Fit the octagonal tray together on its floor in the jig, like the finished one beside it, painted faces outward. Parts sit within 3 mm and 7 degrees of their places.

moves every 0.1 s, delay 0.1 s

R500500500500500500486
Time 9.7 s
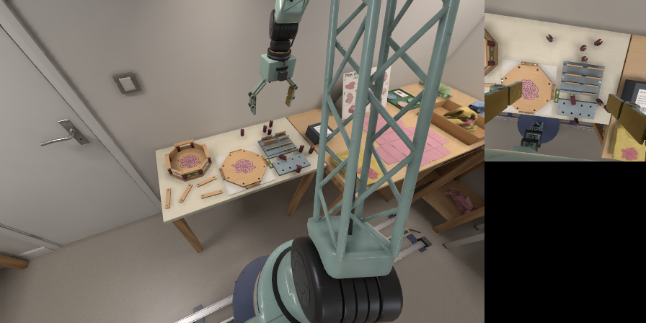C551 R534631439500600500593500536176e539465353

R503503497500506502500
R507507493499514505464
R511512490498523509500
R512517490498529511463
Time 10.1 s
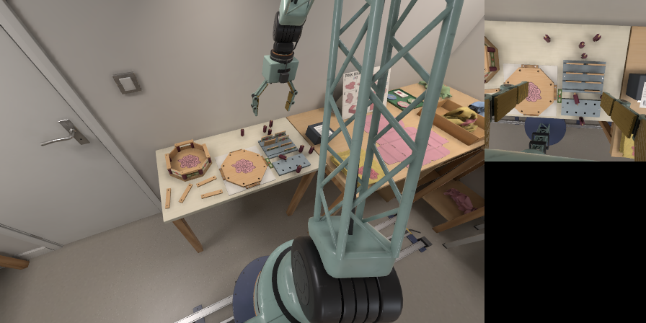C551 R537634436492600499599508513135e543465354

R512520489497532512500
R511520490497532512469
R510519491496532511500
R510518491496532510466
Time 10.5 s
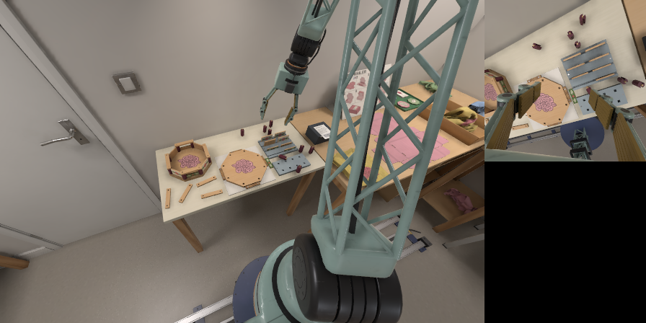C551 R541642432478598502594522473098e552468357

R509518492496532510500
R509517491495532509468
R509516492495532508500
R508516492494531508474
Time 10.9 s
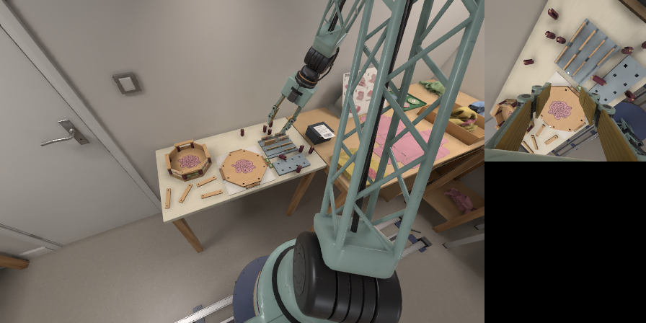C551 R545649429468594508568529433056e561470359

R509516492494531508500
R509516493494531507500
R508515492494531506500
R508515492493531506500
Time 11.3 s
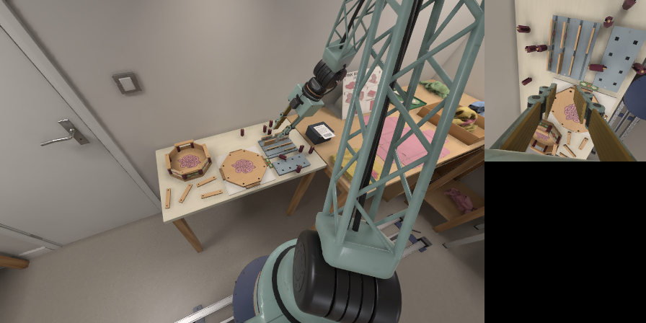C551 R548655426463592516528527408042e567473361

R508516493493530505500
R509517493492529505500
R509517492492529504500
R509517492492529504500
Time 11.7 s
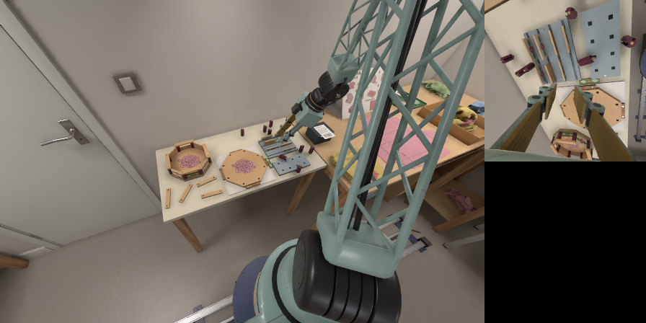C551 R552662423464591522485517403042e571476363

R509517491492529504500
R510518492492529503500
R510521492492528503500
R509520491492527502500
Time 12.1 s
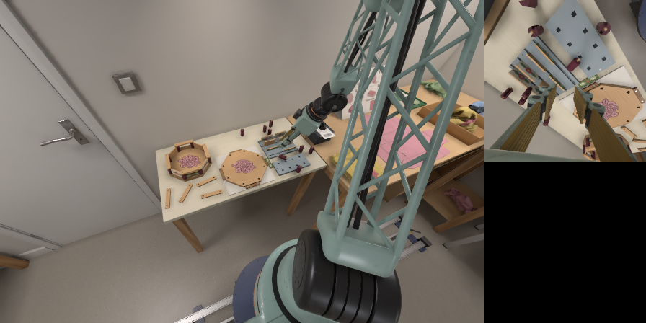C551 R556670420468591525446504416042e574479367

R510520491492524501500
R507518492493521501500
R506516495494516501500
R504513496495512500500
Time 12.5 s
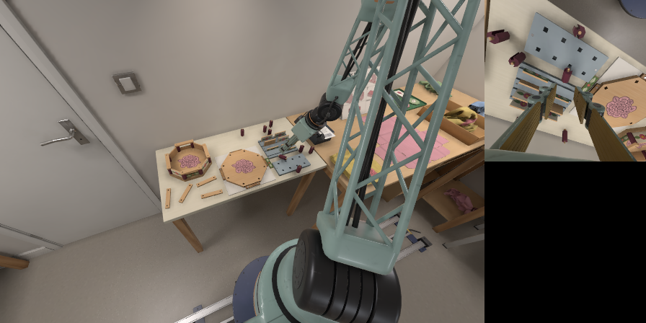C551 R559677416473593525423495436042e575483371

R502509498497507500500
hold
hold
R500499500500500499500
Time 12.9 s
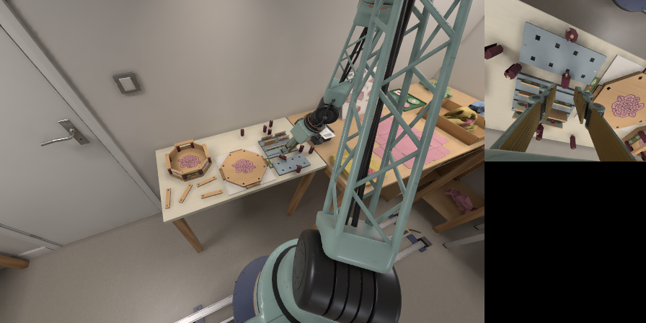C551 R560680416475594524419493442042e575485373

R500500500
hold
hold
R500505500499500501500
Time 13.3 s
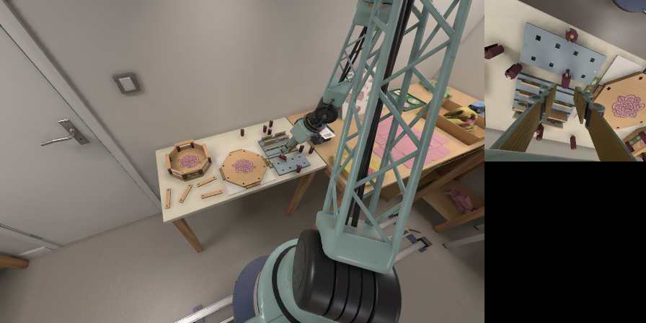C551 R560680416475594524419494442042e574485373

R501514501498501503500
R501521501498502503500
R501522500499501502500
R499518498
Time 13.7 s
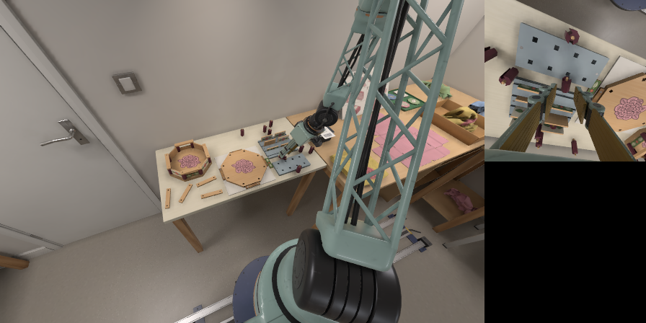C551 R560687416473594522418490443042e577491378

R499515499
R499509499
hold
hold
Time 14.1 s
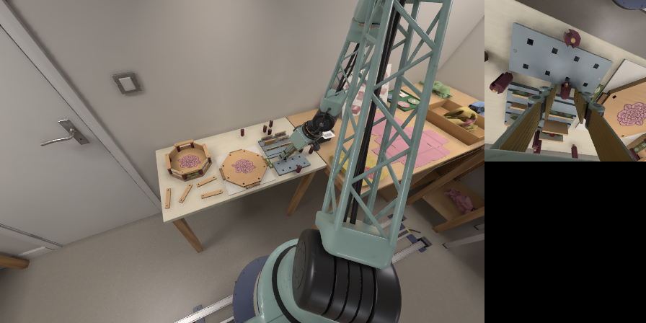C551 R559691416472593523418490443042e578495382

R500500500500500500460
R500501500500500500460
R500500500500500500460
R500500500500500500466
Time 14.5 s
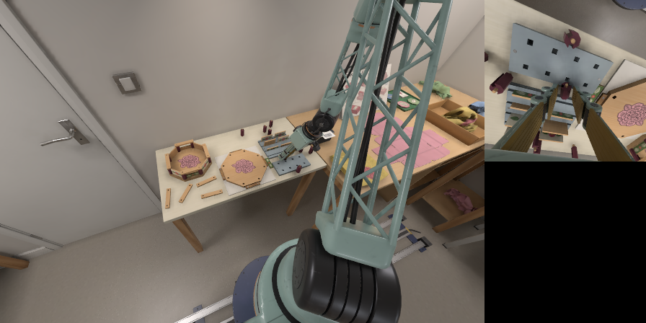C551 R559691416472593523418490443021e578495382

hold
hold
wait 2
R494489499500500501500
R486480499500500503500
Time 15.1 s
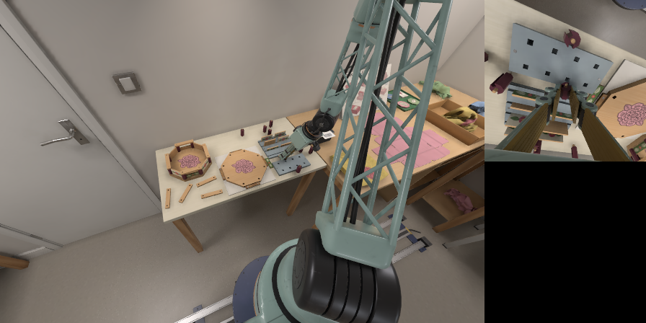C551 R559690415472593523418489443021e578494380

R469479496498498508500
R455487495495497513500
R448494494491496517500
R449496493489495517500
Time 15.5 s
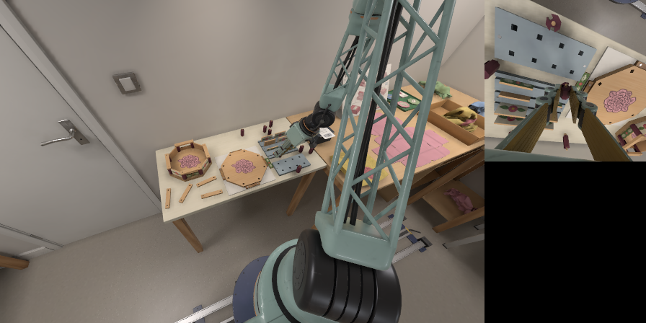C551 R546684414462591518421479442021e572491380

R453498493486493515500
R456498493485492513500
R459498494484490509500
R459499494483488505500
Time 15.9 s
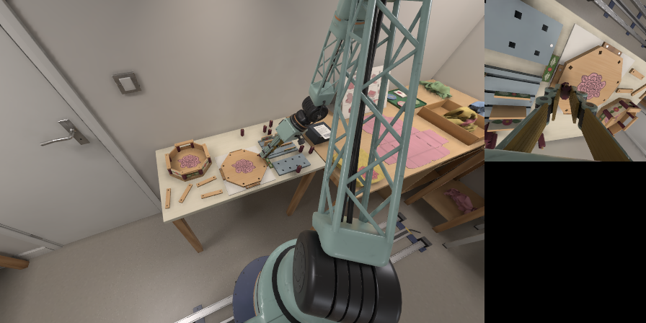C551 R527682412446584497432455442021e566497387

R460499494482485499500
R461500493483484494500
R463499494485483489500
R464499494487482485500
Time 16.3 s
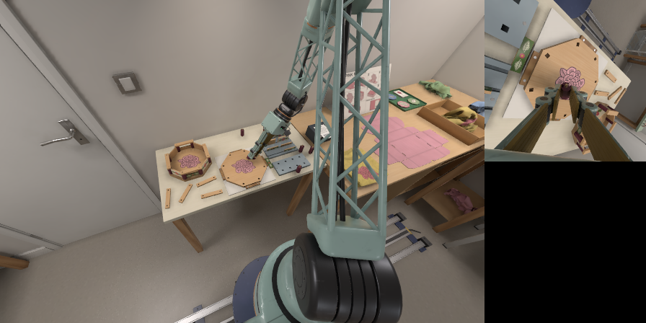C551 R511682409453582466442443442021e546504394

R467499495489482482500
R469500496492483480500
R470500496495484479500
R470500496498485478500
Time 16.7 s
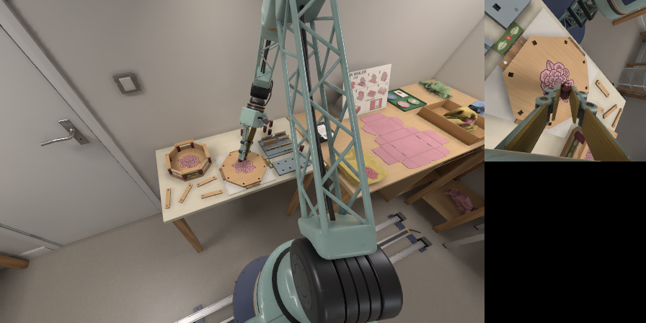C551 R498681407485583447443449436021e517509394

R470499496500485477500
R470499497501485477500
R470500496503485476500
R470501496505485477500
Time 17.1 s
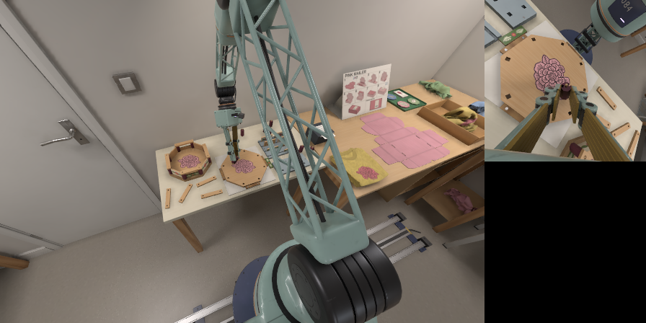C551 R486681406522582447444466424021e488514389

R468500495507485477500
R467503496509485478500
R468506496509486480500
R478509496507490486500
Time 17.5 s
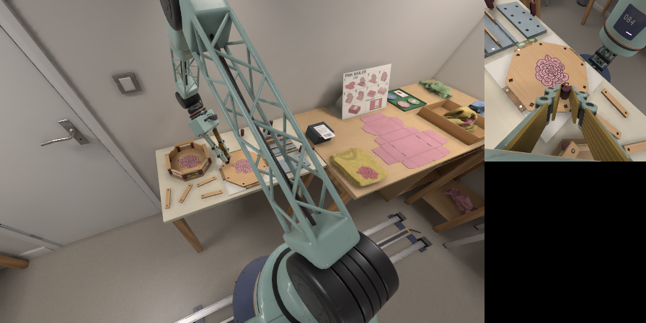C551 R473681405556574463453491412021e461523379

R489511498504494492500
R498508498
hold
hold
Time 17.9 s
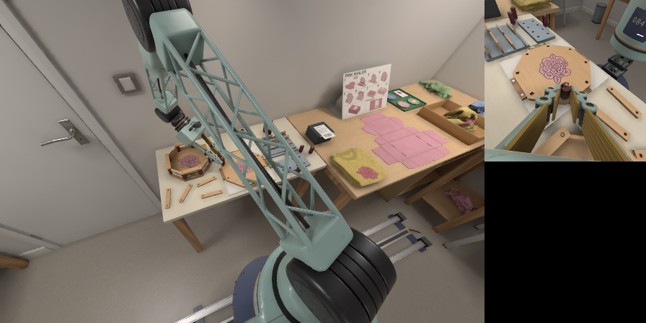C551 R469684404567569471460501408021e453528377

hold
R501500499
R501501498501499500500
hold
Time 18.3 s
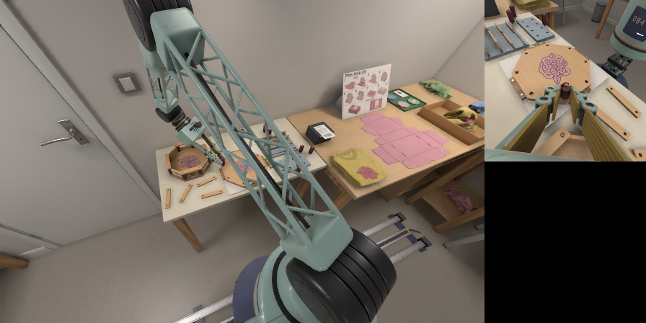C551 R469684404566569471460500409021e453527377

R500501499
R500502500
R500503500
R500505500
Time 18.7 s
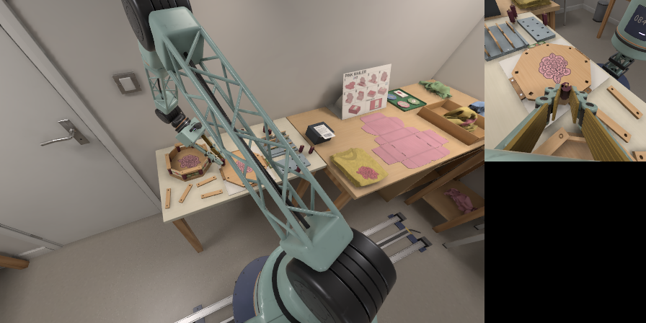C551 R469685404566569472460501408021e453528377

R500506500
R500508500
R500507500
hold
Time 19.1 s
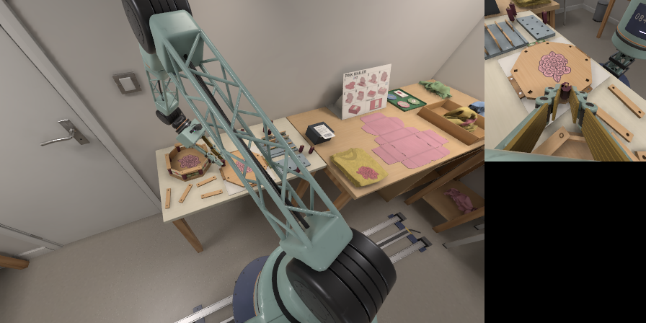C551 R469688404566569472460501408021e452530377

hold
hold
R500501500500500501515
hold
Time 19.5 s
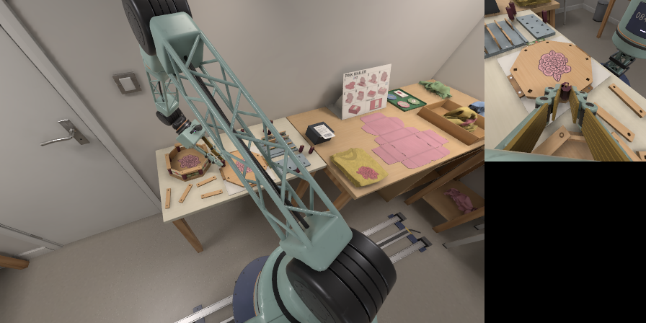C551 R469688404566569472460501408021e452530377

hold
hold
hold
hold
hold
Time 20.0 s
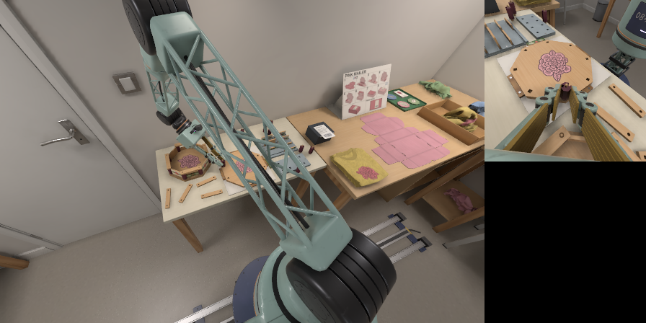C551 R469688404566570472460501408029e452530377

hold
hold
hold
R500485500
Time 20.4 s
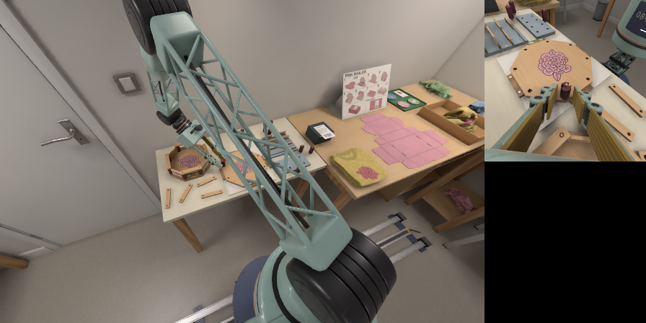C551 R469688404566570472460501408036e453530377

R501471502
R505461512501501506500
R511465524501503511503
R519474536501504516500
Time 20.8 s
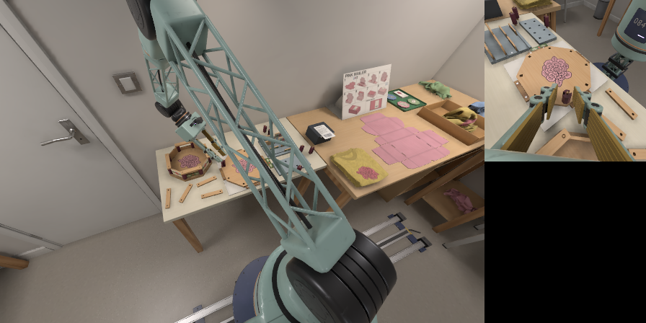C551 R471675408560575472459499409036e461517375

R522487544502503519504
R524497548503502521500
R524501549504501521500
R523503549506499521500
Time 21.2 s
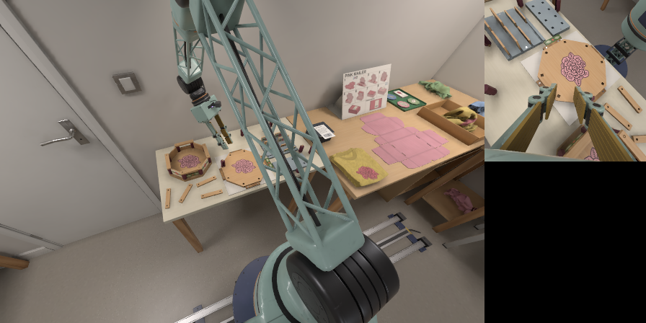C551 R480672427537589473458490410040e483507381

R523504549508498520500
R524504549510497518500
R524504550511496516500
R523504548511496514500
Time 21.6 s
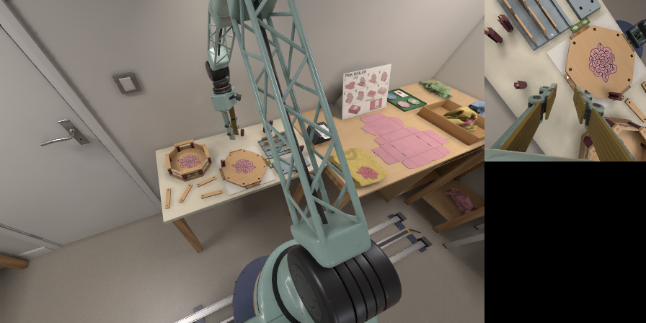C551 R490673447514598483464490407040e502503386

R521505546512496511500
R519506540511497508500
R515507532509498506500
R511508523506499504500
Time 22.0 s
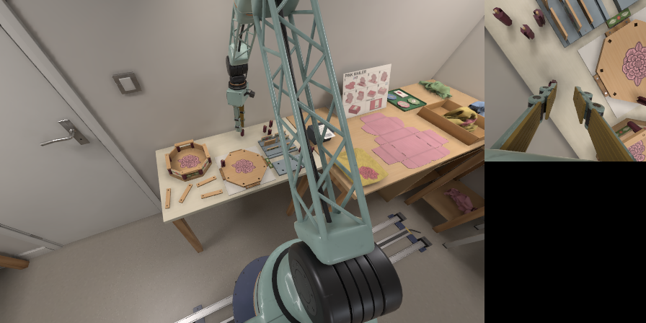C551 R498676465501600497469497405040e514503390

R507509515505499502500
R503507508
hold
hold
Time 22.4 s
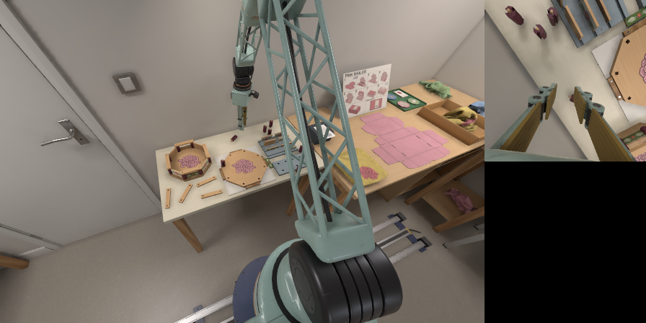C551 R500678468500600500469500405040e516505391

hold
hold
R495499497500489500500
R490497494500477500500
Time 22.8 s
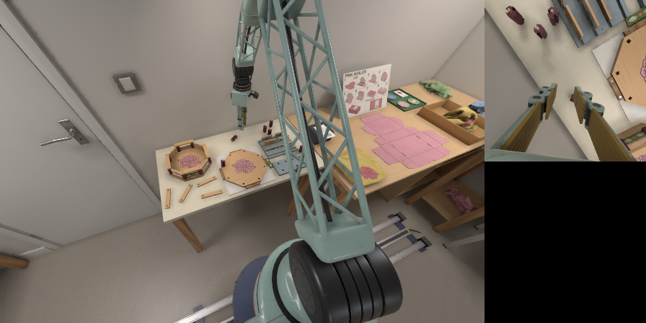C551 R499678467500600500474500403040e515504391

R486500492500468500500
R486506492500463500500
R486510492500460500500
R486510492500460500500
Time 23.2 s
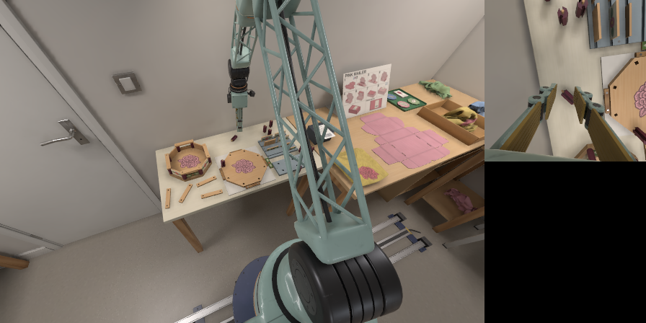C551 R493679464500600500524500403040e512504390

R486509492500460500500
R487511493499462500500
R489511494499466500500
R491510495500472500500
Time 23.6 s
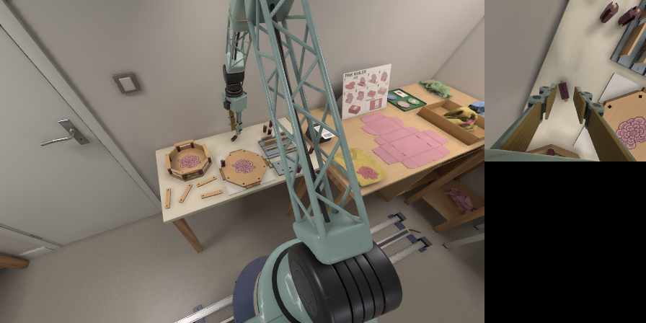C551 R488684461501600500574499433040e507506390

R494510496500479501500
R496509498500485501500
R499506500500492500500
R500502500500497500500
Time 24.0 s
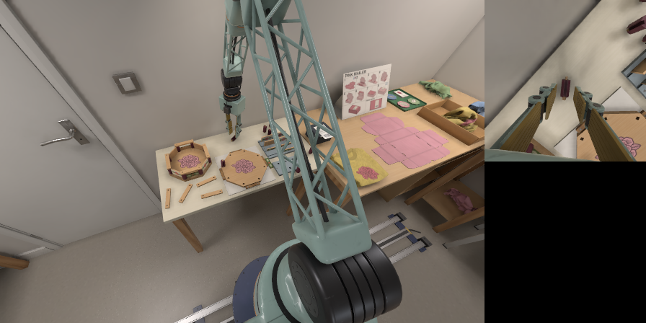C551 R486687460500600500585500448040e506508391

hold
R500500500
R500502500
R500511500
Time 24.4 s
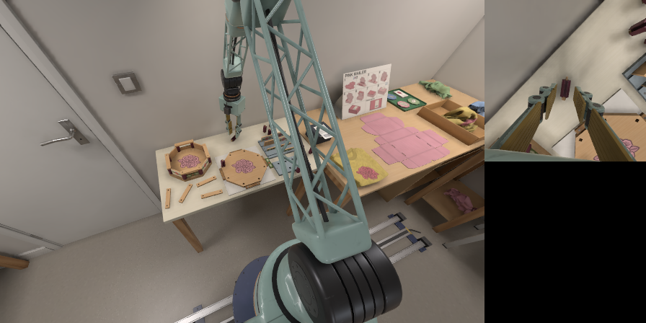C551 R486687460500600500586500448040e506509392

R501521500
R500523500
R500518500
R500509500
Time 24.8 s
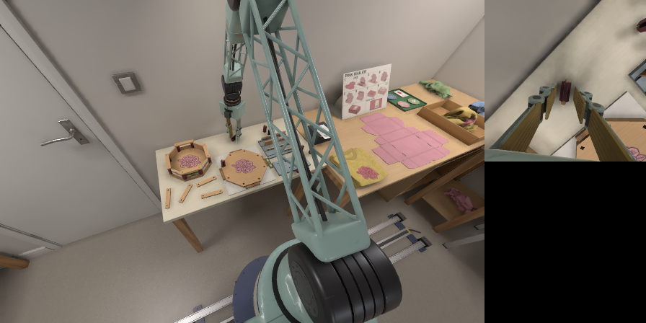C551 R486695460500600500586500448040e505514395

hold
hold
R500500500500500500460
hold
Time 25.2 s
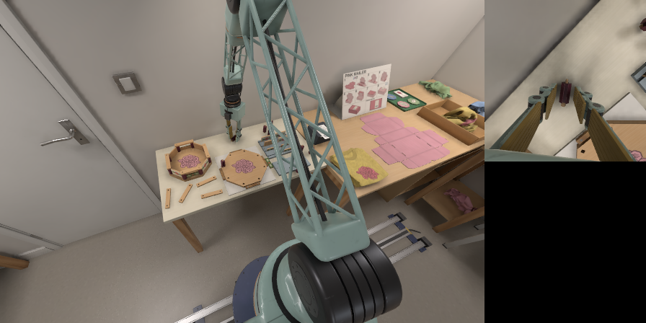C551 R486696460500600500586500448039e505515395

hold
hold
hold
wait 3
R502490493
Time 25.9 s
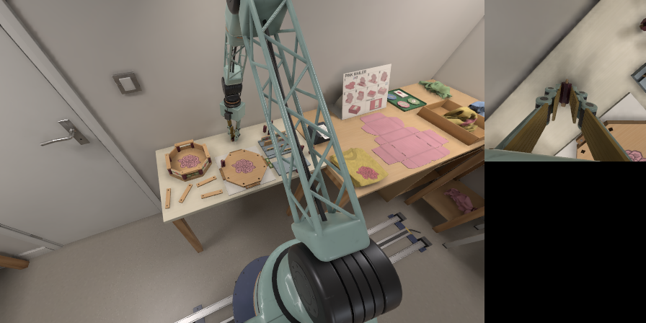C551 R486696460500600500586500448021e505515395

R504482484
R508479467
R512487453
R514492445
